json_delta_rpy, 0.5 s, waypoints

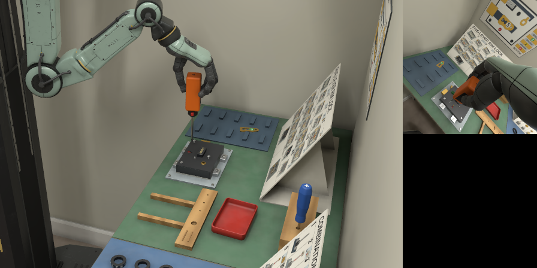R 440 89 239, 0 3 -100, 99 15 0, 36, tips 20 28 149, 27 83 150, 5 82 150, -16 77 145. Base. Camera 631 -1249 899, -10 85 -52, 99 14 4

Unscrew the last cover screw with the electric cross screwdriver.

{"arm": {"position": {"x": -11.7, "y": -67.8, "z": 0.9}, "rotation": {"roll": -0.5, "pitch": 0.2, "yaw": 4.8}, "grip": 0.18, "thumb": {"thumb_x": 2.7, "thumb_y": 31.9, "thumb_z": -10.0}, "index": {"index_x": -0.6, "index_y": -21.2, "index_z": -6.1}, "middle": {"middle_x": 0.1, "middle_y": -10.3, "middle_z": -3.4}}}
